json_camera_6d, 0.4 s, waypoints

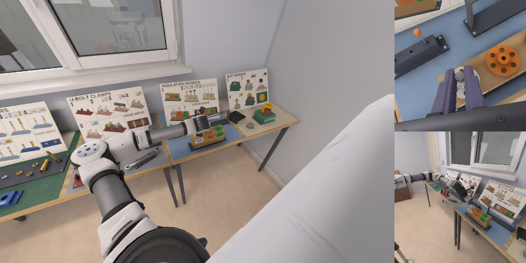R 3 -12 753, -5 7 100, 100 -5 6, 12. Base. Camera 644, 0 -73 -68
{"arm": {"position": [0.003, -0.012, 0.753], "rotation": [-0.053, -0.996, 0.071, 0.997, -0.049, 0.055], "gripper": 0.012}, "base": [0.000, 0.000, 0.000]}

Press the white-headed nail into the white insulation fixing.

{"arm": {"position": [0.003, -0.010, 0.755], "rotation": [-0.053, -0.995, 0.082, 0.997, -0.049, 0.055], "gripper": 0.029}, "base": [0.000, 0.000, 0.000]}
